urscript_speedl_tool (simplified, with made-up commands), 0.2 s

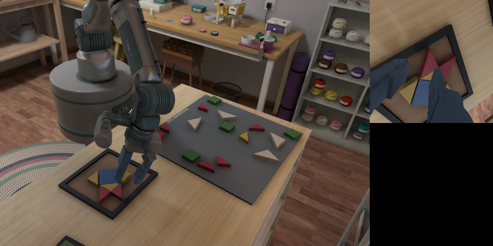R -133 610 614, -34 94 -10, -90 -35 -24, 34. Base. Camera 676, 4 57 82, 100 -6 0

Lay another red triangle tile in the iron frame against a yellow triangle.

speedl(in_tool([-0.038, -0.243, -0.128, 0.04, 0.13, -0.38]), a=5)
rq_move(158)
set_base([0.000, 0.000, 0.00])
